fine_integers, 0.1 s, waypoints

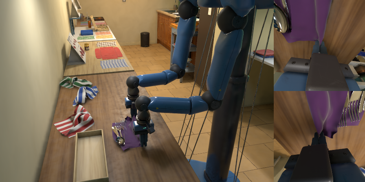R 435 -93 823, 0 0 -100, 100 -1 0, 6. L 437 167 823, 0 0 -100, -100 0 0, 6. Base. Camera 647 1065 1540, -18 -89 -42, -98 21 -2
43462,-9268,82337,22311,22111,68,631,43676,16667,82256,-22162,22245,4,631,0,0,0

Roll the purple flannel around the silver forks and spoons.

43463,-9268,82352,22313,22112,63,5040,43650,16678,82319,-22163,22247,6,4632,56,7,3
